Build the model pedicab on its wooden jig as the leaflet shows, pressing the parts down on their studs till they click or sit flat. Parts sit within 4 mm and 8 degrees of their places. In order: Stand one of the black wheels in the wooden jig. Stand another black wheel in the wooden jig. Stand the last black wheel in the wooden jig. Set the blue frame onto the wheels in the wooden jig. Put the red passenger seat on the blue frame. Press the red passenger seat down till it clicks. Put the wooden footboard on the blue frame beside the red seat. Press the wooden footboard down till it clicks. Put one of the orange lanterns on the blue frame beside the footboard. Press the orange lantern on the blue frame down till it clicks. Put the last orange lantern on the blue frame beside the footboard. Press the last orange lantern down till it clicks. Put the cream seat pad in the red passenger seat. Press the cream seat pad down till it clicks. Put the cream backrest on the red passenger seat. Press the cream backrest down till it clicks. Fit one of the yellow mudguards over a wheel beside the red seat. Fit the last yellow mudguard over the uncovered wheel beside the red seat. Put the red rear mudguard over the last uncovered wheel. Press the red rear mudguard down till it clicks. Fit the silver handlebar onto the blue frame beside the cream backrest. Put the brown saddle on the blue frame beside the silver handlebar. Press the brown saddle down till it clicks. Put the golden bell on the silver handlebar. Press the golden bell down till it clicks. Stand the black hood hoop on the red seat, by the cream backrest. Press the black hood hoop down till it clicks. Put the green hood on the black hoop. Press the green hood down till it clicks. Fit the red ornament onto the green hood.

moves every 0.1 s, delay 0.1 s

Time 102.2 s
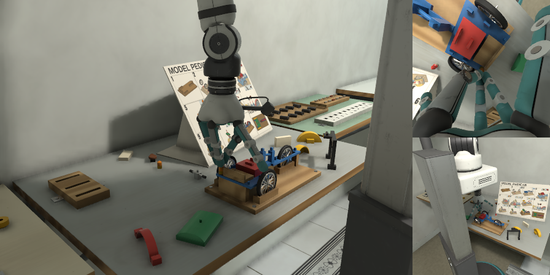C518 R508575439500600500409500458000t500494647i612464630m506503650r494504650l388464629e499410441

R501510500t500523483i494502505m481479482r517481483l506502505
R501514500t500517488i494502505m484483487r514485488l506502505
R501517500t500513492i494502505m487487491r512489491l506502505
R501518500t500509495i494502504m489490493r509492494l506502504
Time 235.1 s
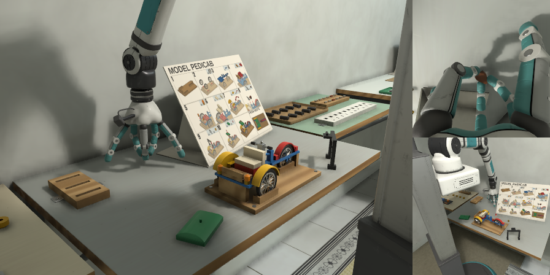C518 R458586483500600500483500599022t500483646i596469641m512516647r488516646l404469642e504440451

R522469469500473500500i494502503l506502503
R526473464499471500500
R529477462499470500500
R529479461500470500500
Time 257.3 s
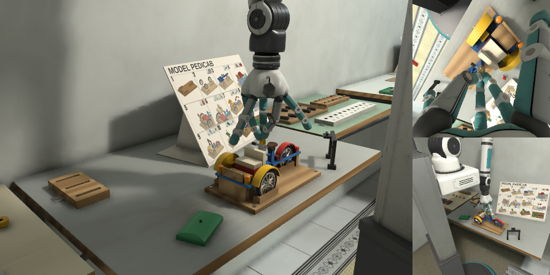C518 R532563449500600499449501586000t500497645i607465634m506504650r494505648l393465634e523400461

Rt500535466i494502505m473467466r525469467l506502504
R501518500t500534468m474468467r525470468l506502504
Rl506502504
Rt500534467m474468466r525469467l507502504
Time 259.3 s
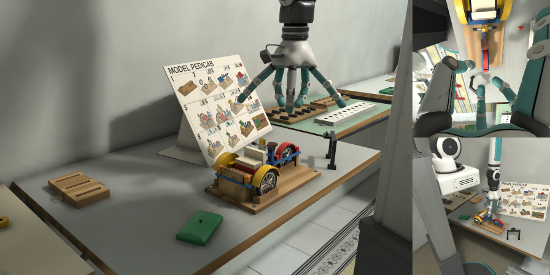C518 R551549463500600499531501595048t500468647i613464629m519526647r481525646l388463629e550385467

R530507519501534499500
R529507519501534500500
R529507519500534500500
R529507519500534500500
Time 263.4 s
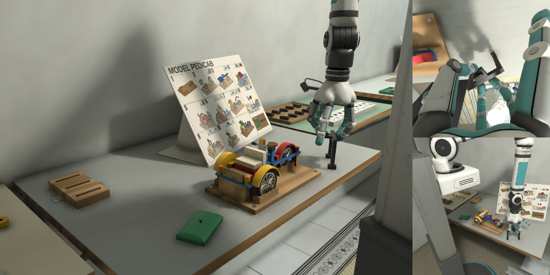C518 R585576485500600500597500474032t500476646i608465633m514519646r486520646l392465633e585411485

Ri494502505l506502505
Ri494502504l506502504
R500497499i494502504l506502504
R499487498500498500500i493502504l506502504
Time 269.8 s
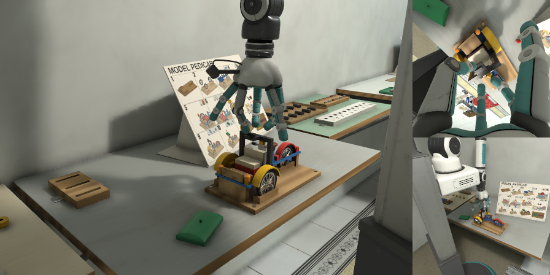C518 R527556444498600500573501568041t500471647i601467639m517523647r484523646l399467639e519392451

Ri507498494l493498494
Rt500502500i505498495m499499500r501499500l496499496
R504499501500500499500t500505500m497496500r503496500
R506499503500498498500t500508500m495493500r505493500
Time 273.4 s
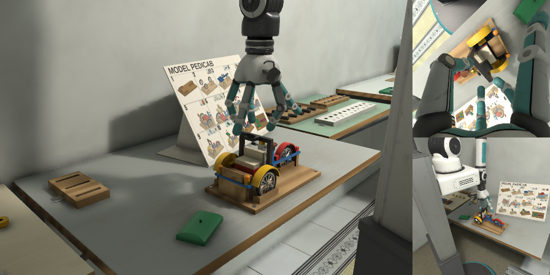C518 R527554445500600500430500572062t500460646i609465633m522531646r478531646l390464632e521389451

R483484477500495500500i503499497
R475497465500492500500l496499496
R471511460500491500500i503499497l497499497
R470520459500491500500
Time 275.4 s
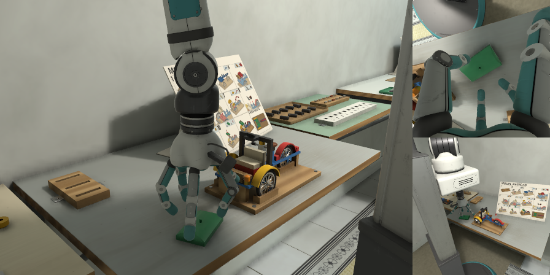C518 R495585402500600500408500540077t500454647i611464631m527537646r473537646l389464631e490421403

R501516501
R501511500
R501506500
R501502500
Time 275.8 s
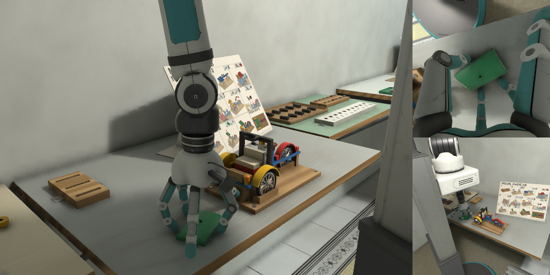C518 R495593403500600500408500540077t500454647i611464631m527537646r473537646l389464631e489429403

hold
hold
Rt500502500i501499498m499499500r501499500l499499498
Rt500505500m497496500r503496500
Rt500505500m495494500r505494500
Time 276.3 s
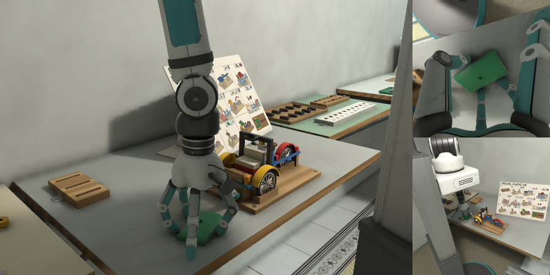C518 R495594403500600500408500540075t500455647i610464631m527537646r473537646l390464631e489429403

Rt500505500i503499497m498497500r503497500
Rt500505500m498497500r503497500
Rt500505500m498497500r502497500l496499496
Rt500500499
Rt500503499m499499500r500498500
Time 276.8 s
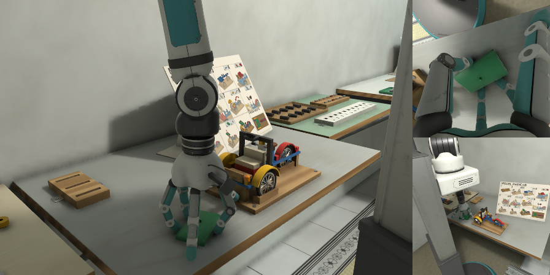C518 R495594403500600500408500540063t500461647i610464632m523532646r477532647l391464633e489429403

Rt500507498i501500499m498497499r502496499l498500498
Rt500511497i498501502m497495498r503495498l501501501
Ri495502504m497494498r504494498l504501503
Rt500510497i494502505m497493498r504493498l505501504
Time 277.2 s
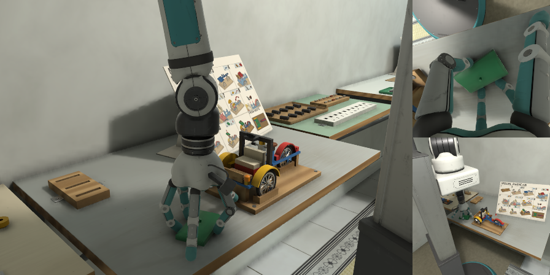C518 R495594403500600500408500540061t500462646i608465634m522532646r478532646l394466635e489429403

Ri494502504l504501503
Ri494502504l502501501
Rl501501501
R501497500500499500500i494502504l502501501
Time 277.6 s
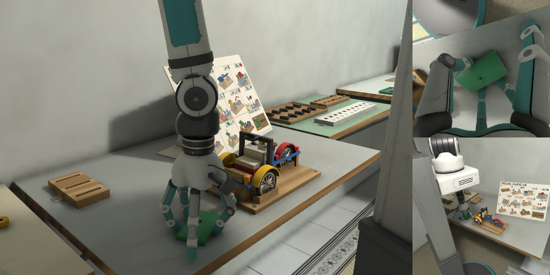C518 R495594403500600500408500540061t500462646i600467639m522532646r479532646l400467640e489429403

R501485500500497500500i494502504r502493498l504501502
R501472500500494500500l502501501
R502462500500488500500m498493498l504501502
R502457500500483500500l505501503
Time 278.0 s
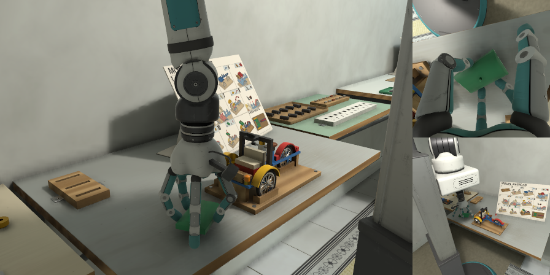C518 R495586403500600500406500534061t500462646i594469643m522532646r478532646l403469641e489423403

R503455502500482500500
R505456505500482500500
R508458510500481500500
R512460515500481499500
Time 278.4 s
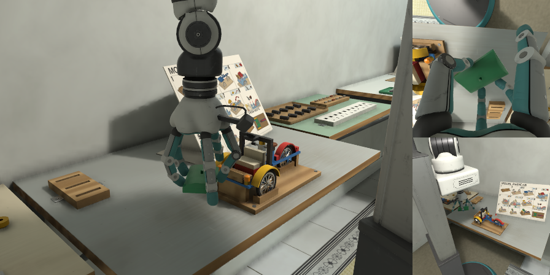C518 R497566404499600500400499507061t500462646i594469644m522532646r478532646l407469644e494404404

R516464521500481499500
R519469525500482500500
R522476529500482500500
R524483532500481500500
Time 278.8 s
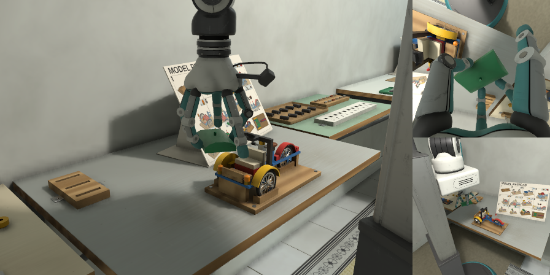C518 R504552414500600500402500478061t500462646i594469644m522532646r478532646l408470644e503388413

R526488534500481500500
R527491535501482500500m498492498r502492498
R527495535501482500500
R526499534501481500500
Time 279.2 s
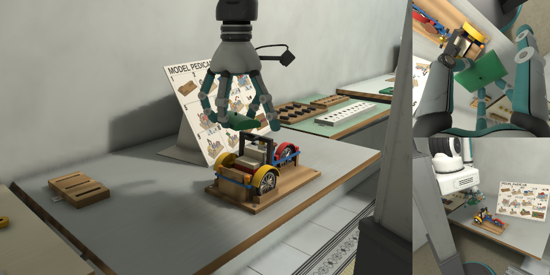C518 R515547429500600500412499452061t500462646i594469644m522531646r478532646l408470644e512383428

R523507529500482499500
R519514523500485499500
R511518513501490500500
R504518504
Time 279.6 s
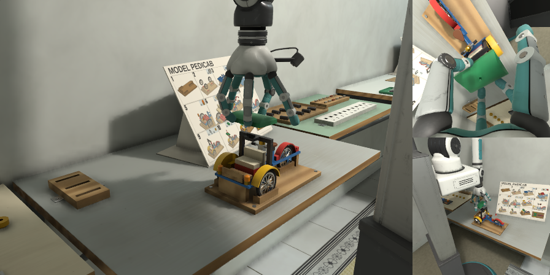C518 R524551441500600499427500432061t500462647i594469644m522531646r478531646l408470644e519386444

R501511500
hold
hold
R502499499500500500500
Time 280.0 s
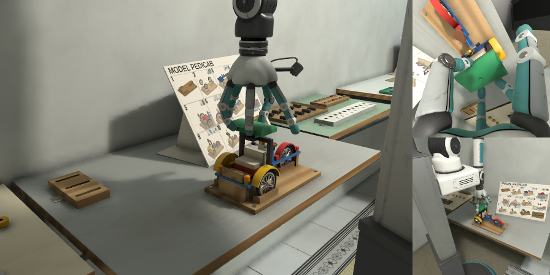C518 R524555441500600500428500431061t500462647i594469644m522531646r478531646l408470644e517391447

hold
hold
R500501500
R500503500501500501500
R500504499
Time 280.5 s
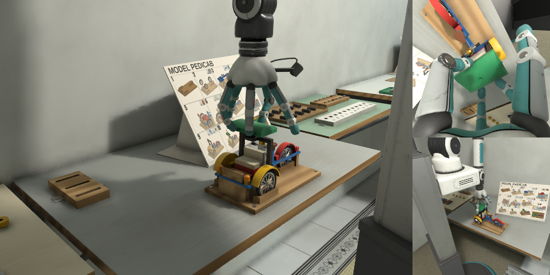C518 R524556441500600500428500431061t500462647i594469644m522531646r478531646l408470644e517391447

R501504499
R501504500
R501504500t500509497m499492498r501491497
hold
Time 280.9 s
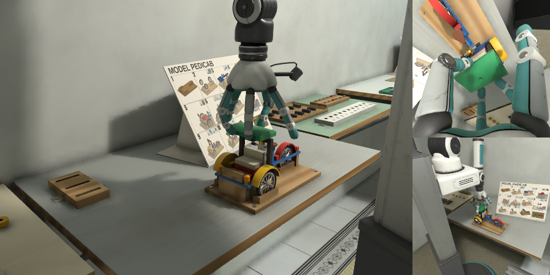C518 R523558441500600501428500431061t500462647i594469644m523531646r478531646l408470644e515394448

R501500499
hold
Rm498493498r501493498
R502500500t500508498m499495499r501495499
R502501500t500503500m500498500r500498500
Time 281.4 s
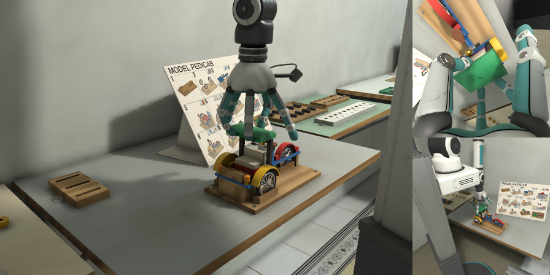C518 R523558441500600501428500431061t500461647i594469644m523531646r478530646l408470644e515395448

R501501499t500499500m501500500r499500500
R501501499m500501500
Rm501501500r499501500
Rt500499500m501501500
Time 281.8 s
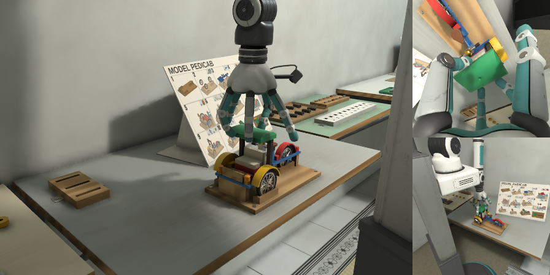C518 R523559441500600501428500431063t500459647i594469644m523531646r477531646l408470644e515395448

R501498500t500497500m502502500r498503500
R501495500m502502500
R502490499i503499498r499502500l496499498
R502486499i510497493m501501500r499501500l489497493
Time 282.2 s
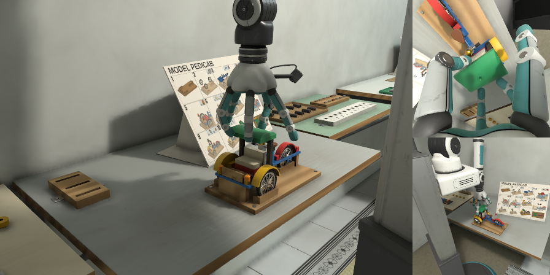C518 R523558441500600501428500431068t500457647i594469644m525533646r476534646l408470644e515395448

R501486499i511497493m500501500l489497493
R501491500i512496492m500501500r499501500l490497493
Ri510497492l491497493
Ri505498495l492497493
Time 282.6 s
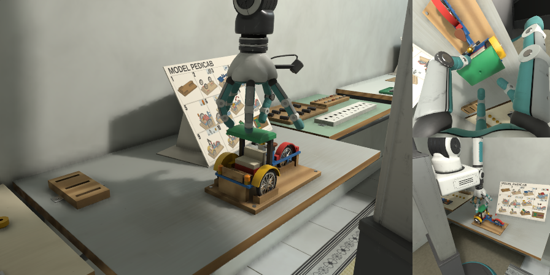C518 R523553441499600501428500431070t500456647i605466636m525534646r475535646l397466637e517389446

R501499500i504499497l493498494
Rt500503499i505498496m499499500r501499500
R503499500t500506499m497496500r503496500
R504499500499500499500t500509500m495493500r505494500l499500499
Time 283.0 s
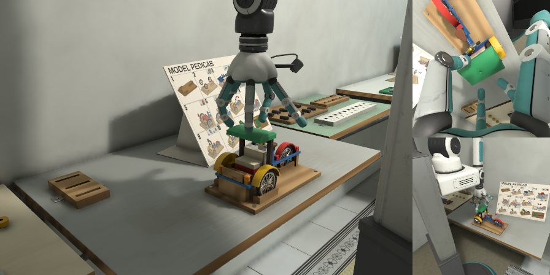C518 R523553442500600501428500431070t500457647i610464632m525535646r475535646l388464630e518389446

Rt500510500m494492500r506492500
R501499500500500500500t500511500m493491500r506491500
Rt500511500m493491500r506491500
Rt500511500m493490500r507491500
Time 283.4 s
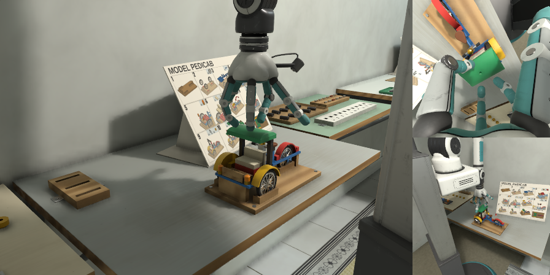C518 R524553442500600500428500431049t500469646i611464631m519527647r480527646l389464631e518389447

Rt500511500m493490500r507491500
Rt500511500m493490500r507491500
Rt500505500m497495500r506491500
Rt500504500m497495500r503496500
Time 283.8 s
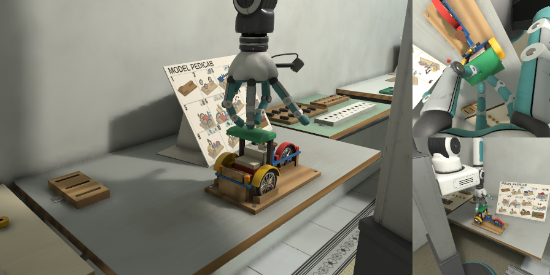C518 R524553442500600500428500431023t500482647i611464631m511516647r488517647l389464631e518389447

Rm499498499r500499499
Rt500507497i500500499m496494497r503496497l499500499
Rt500501500i502500498m499499500r501499500l498499498
Rt500503498i501500499m498497498r502497499l499499498
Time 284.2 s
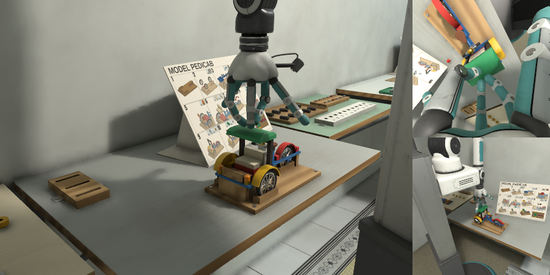C518 R524553442500600500428500431012t500487646i611464631m508511646r491512646l389464631e518389447

Rt500507496i499500500m496495496r504495497l501500501
Rt500498501i503499497m500501501r500500501l498499498
Ri503499498
Ri502499498
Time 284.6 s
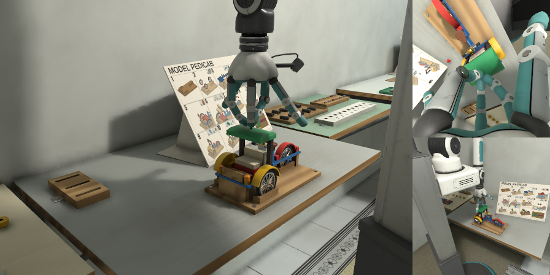C518 R524553442500600500428500431006t500490644i608465634m507508645r492509645l389464631e518389447

Ri504499496
hold
hold
R502500500
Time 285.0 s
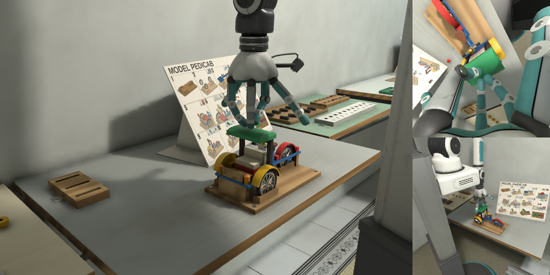C518 R524553442500600500428500431011t500487646i612464630m508510647r492511647l387463629e518389447

R502502500
R502504500
R502508500
R503511502
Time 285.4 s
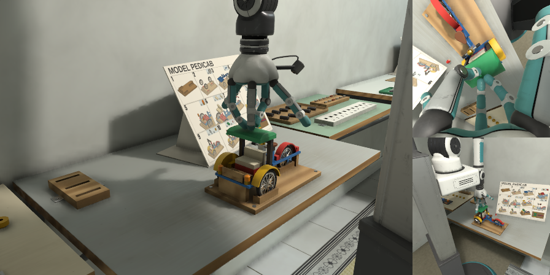C518 R524555442500600500428500430010t500486647i613464629m508510647r492511647l387463629e518390447

R505515503
R505520504m502503502
R504519503r498503503
Rm503504503r497504503
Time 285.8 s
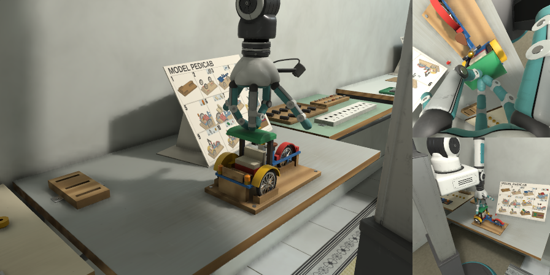C518 R525556442500600500428500430004t500490644i613464629m505508643r494509643l387463629e518392449

Rt500501500i498501502m501500501r499500501l501501501
Ri496501504l503501502
Ri495501504l503501503
Ri495501504
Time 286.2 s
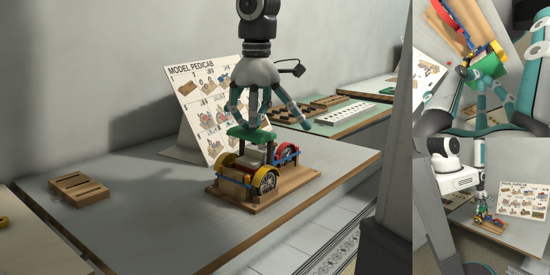C518 R525556443500600500428500430004t500491643i611464631m506508643r494510643l391465633e518392450

Ri498501502
Ri498501501
Rm500500502
R500508499t500498501i499500500m501501502r499500502
R497495497t500495502i504499497m503504503r497503503l498499498
